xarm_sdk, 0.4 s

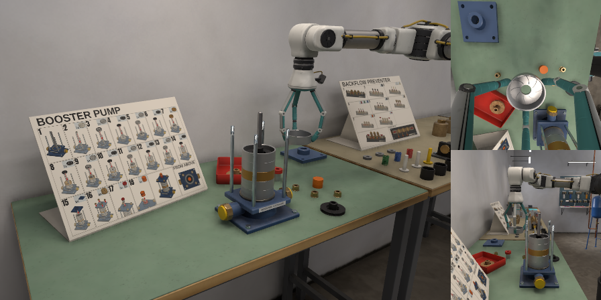R 577 -38 152, 0 0 -100, -82 57 0, 77, tips 0 -45 199, 39 23 199, -39 23 199. Camera -149 811 458, 75 -58 -31, -61 -79 1
arm.set_servo_cartesian([576.9, -38.0, 152.5, 180.0, 0.2, -124.9])
arm.set_gripper_position(376)
arm.move_thumb(0.0, -44.6, 198.7)
arm.move_index(39.1, 23.1, 199.4)
arm.move_middle(-39.3, 22.6, 199.3)

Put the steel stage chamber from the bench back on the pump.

arm.set_servo_cartesian([546.9, 43.9, 231.6, 179.8, 0.2, -124.9])
arm.set_gripper_position(303)
arm.move_thumb(0.0, -25.2, 195.9)
arm.move_index(14.1, 8.1, 193.9)
arm.move_middle(-13.9, 7.9, 193.9)
